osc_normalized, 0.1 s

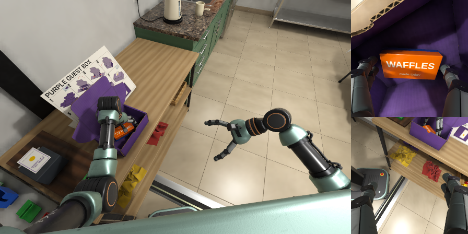R 405 -182 983, 14 67 -73, 98 1 20, 126, tips 0 -74 145, 12 73 147, -12 73 147. L 587 228 840, 12 6 -99, -48 88 -1, 126, tips 0 72 145, 12 -71 146, -12 -71 146. Base. Head -7 54. Camera 154 10 1532, 57 -8 -82, -12 -99 1

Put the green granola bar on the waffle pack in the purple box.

[0.000, 0.000, 0.000, 0.000, 0.000, 0.000, -1.00, 0.000, 0.000, 0.000, 0.000, 0.000, 0.000, 0.000, 0.000, 0.000, -0.001, 0.002, 0.031, 0.000, 0.000, 0.000, -1.00, 0.000, 0.000, 0.000, 0.000, 0.000, 0.000, 0.000, 0.000, 0.000, 0.000, 0.000, 0.000, 0.000, 0.000]
